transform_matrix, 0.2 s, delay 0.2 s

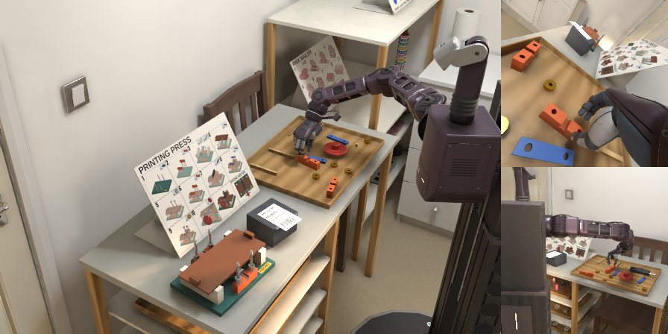R 411 -472 58, 0 0 -100, 65 76 0, 28, tips 13 19 104, 20 59 105, 5 59 105, -9 34 55, -18 33 50. Base. Camera 526 1307 1153, 4 -83 -55, -100 -5 0
matrix: -0.763 0.646 -0.002 0.411 0.646 0.763 -0.002 -0.472 0.000 -0.003 -1.000 0.058; gripper: 0.028; thumb: 0.013 0.019 0.104; index: 0.020 0.059 0.105; middle: 0.005 0.059 0.105; ring: -0.009 0.034 0.055; little: -0.018 0.033 0.050
base: 0.000 0.000 0.000

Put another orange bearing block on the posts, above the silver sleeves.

matrix: -0.768 0.640 -0.002 0.411 0.640 0.768 -0.001 -0.472 0.001 -0.002 -1.000 0.043
